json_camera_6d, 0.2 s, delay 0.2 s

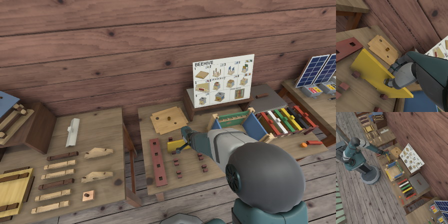R 99 154 813, 8 59 81, -22 -78 59, 19, tips 15 30 125, 21 64 125, 4 64 125. Base. Head 70 53. Camera 873, 0 -61 -80
{"arm": {"position": [0.099, 0.154, 0.813], "rotation": [-0.972, 0.227, -0.066, -0.221, -0.778, 0.587], "gripper": 0.019, "thumb": [0.015, 0.030, 0.125], "index": [0.021, 0.064, 0.125], "middle": [0.004, 0.064, 0.125]}, "base": [0.000, 0.000, 0.000], "head": [1.217, 0.919]}

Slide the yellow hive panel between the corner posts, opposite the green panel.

{"arm": {"position": [0.099, 0.153, 0.813], "rotation": [-0.972, 0.227, -0.068, -0.223, -0.778, 0.587], "gripper": 0.005, "thumb": [0.016, 0.038, 0.125], "index": [0.021, 0.056, 0.125], "middle": [0.004, 0.056, 0.125]}, "base": [0.000, 0.000, -0.001], "head": [1.216, 0.919]}
